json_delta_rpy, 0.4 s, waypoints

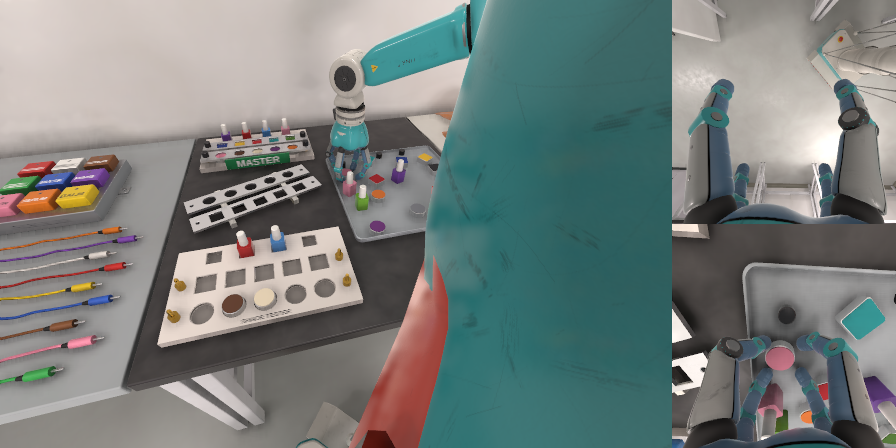R 361 -550 20, 1 0 -100, -100 -2 -1, 42, tips 0 -28 124, 28 0 123, 0 27 123, -28 0 123. L 349 442 527, 0 0 -100, 0 -100 0, 126, tips 0 73 123, 73 0 123, 0 -73 123, -73 0 123. Base. Head -60 45. Camera 117 -71 377, 35 -61 -71, -87 -50 0

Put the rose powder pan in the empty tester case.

{"right": {"position": {"x": -0.4, "y": -0.5, "z": -0.2}, "grip": 0.25, "thumb": {"thumb_x": 0.0, "thumb_y": 6.0, "thumb_z": 0.0}, "index": {"index_x": -5.0, "index_y": 0.0, "index_z": 0.0}, "middle": {"middle_x": 0.0, "middle_y": -5.0, "middle_z": 0.0}, "ring": {"ring_x": 5.0, "ring_y": 0.0, "ring_z": 0.0}}, "left": {"position": {"x": 0.1, "y": 0.1, "z": -0.1}}}
